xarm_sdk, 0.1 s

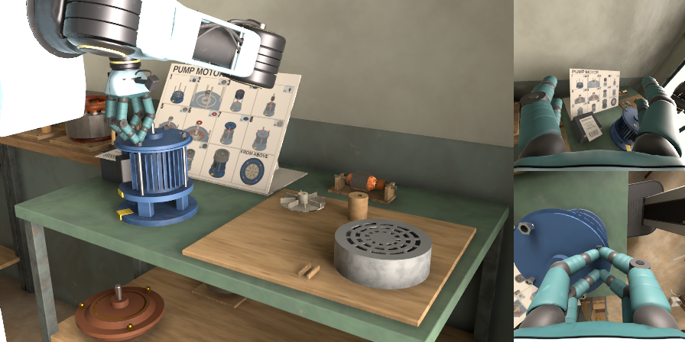R 338 11 188, 0 -1 -100, -99 14 0, 0, tips 16 -7 131, 19 7 131, -19 5 130, -19 -5 130. L 411 366 404, 80 -60 -7, -55 -77 31, 112, tips 19 66 131, 19 -66 131, -19 -66 131, -19 66 131. Base. Camera -441 -784 472, 80 51 -32, 54 -84 -1
right.set_servo_cartesian([337.6, 11.4, 187.7, -179.8, -0.5, -97.8])
right.set_gripper_position(0)
right.move_thumb(15.8, -7.0, 130.5)
right.move_index(18.6, 6.9, 130.5)
right.move_middle(-18.6, 4.9, 130.2)
right.move_ring(-18.6, -4.6, 130.3)
left.set_servo_cartesian([410.9, 366.5, 404.1, 102.6, -71.2, 41.0])
left.set_gripper_position(850)
left.move_thumb(18.6, 66.1, 131.0)
left.move_index(18.6, -66.1, 131.0)
left.move_middle(-18.6, -66.1, 131.0)
left.move_ring(-18.6, 66.2, 131.0)
base.move(0.0, 0.0, 0.0)

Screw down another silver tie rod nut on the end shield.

right.set_servo_cartesian([339.5, 11.1, 181.2, -180.0, 0.0, -102.0])
right.move_thumb(18.5, 17.5, 115.7)
right.move_index(18.6, -28.1, 104.7)
right.move_middle(-18.6, -28.5, 104.7)
right.move_ring(-18.6, 28.8, 104.8)
left.set_servo_cartesian([411.7, 366.8, 403.6, 102.9, -71.2, 40.8])
base.move(0.0, 0.1, 0.0)
